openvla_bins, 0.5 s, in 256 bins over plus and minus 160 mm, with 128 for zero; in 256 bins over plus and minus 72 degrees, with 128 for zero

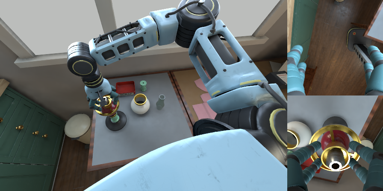R -162 29 471, 0 56 83, -88 39 -27, 49, tips 18 -33 131, 19 33 131, -19 32 131, -19 -32 131. L -518 150 97, 0 56 83, 88 -39 26, 112, tips 19 66 131, 19 -66 131, -19 -66 131, -19 66 131. Base. Head -28 56. Camera 626, 0 -56 -83

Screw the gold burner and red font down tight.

128 128 128 128 70 42 112 128 128 128 128 128 128 128 128 128 128 128 128 128 128 128 128 128 128 255 128 128 128 128 128 128 128 128 128 128 128 128 128 128 128 128 128
